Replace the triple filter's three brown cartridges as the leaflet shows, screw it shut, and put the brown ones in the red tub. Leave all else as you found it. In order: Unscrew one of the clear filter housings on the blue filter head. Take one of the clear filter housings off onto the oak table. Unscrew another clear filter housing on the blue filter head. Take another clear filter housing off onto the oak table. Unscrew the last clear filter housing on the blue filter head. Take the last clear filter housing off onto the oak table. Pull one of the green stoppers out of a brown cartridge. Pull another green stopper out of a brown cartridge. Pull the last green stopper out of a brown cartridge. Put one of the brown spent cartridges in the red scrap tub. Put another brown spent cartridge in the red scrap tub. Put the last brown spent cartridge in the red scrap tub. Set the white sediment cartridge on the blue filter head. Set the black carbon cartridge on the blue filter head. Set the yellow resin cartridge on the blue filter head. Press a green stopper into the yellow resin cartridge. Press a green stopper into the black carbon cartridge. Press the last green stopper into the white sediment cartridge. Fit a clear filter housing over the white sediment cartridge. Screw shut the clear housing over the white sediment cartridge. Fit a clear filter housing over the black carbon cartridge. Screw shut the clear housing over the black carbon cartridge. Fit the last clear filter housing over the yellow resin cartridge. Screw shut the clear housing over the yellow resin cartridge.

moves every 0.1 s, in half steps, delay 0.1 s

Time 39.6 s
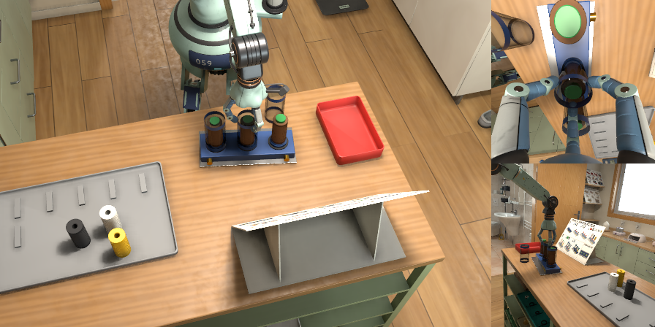C556 R507784480500600500471500404051t500467646i528518646m470516646e485684556

R499498498501380502500
R499498498501382502500
R501498497500382500500
R501498497500380500500
R501498497500384500500
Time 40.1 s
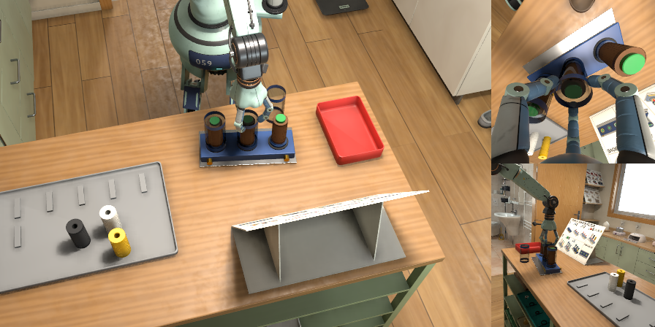C556 R506783480500600500573500432051t500467646i529517646m471517646e485685556

R501498497500382500500
R502498499498380501500
R502498499498382501500
R500498500500380500500m529484485
R500498500501380502500
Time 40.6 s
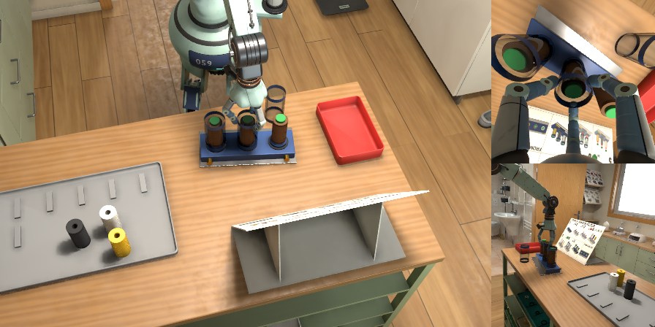C556 R506783480500600500594500535051t500467646i530516646m472517646e485685556

R500498500500382500500
R500498500500380500500
R500498500498380501500
R500498500498388501500
R500498500500430500500
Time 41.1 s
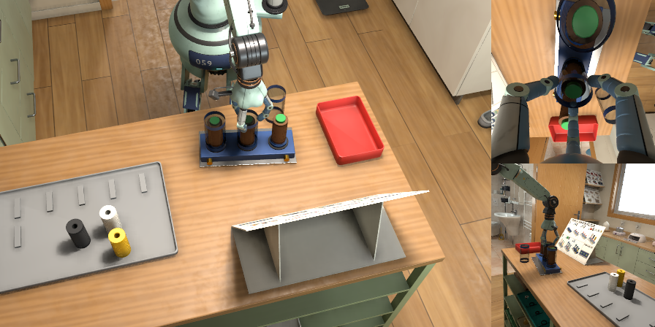C556 R507783480500600500511500599051t500467646i529517646m471517646e485684556

hold
hold
R500498500500500500500
hold
Rt500519493i477484489m523487490
R500498500500502500500t500507498i492494497m508495497
